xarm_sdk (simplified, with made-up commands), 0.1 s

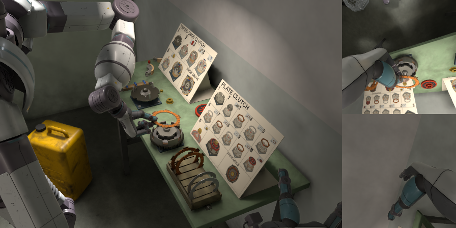R 700 -599 1231, 66 74 11, 74 -62 -24, 119, tips 21 -14 152, 30 130 154, 6 130 155. L 480 52 973, 92 28 -26, 17 30 94, 0, tips 21 -50 152, 25 -65 155, 9 -56 78. Camera 264 -1004 1827, 21 77 -61, 96 -26 0
right.set_servo_cartesian([699.9, -599.5, 1231.4, -65.8, -74.7, -64.9])
right.set_gripper_position(850)
right.move_thumb(21.3, -13.6, 151.9)
right.move_index(29.9, 129.6, 153.6)
right.move_middle(5.8, 130.3, 154.5)
left.set_servo_cartesian([480.2, 52.4, 972.7, 105.3, 13.0, 110.6])
left.set_gripper_position(0)
left.move_thumb(20.9, -49.6, 152.4)
left.move_index(25.1, -65.2, 154.8)
left.move_middle(8.6, -56.3, 78.4)

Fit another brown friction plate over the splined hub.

right.set_servo_cartesian([699.9, -599.6, 1231.7, -65.8, -74.7, -64.9])
right.move_thumb(21.2, -13.5, 151.9)
left.set_servo_cartesian([480.2, 53.4, 957.5, 104.9, 12.5, 110.6])
left.move_thumb(27.6, -82.3, 136.6)
left.move_index(31.9, -31.5, 136.9)
left.move_middle(8.6, -56.3, 78.3)
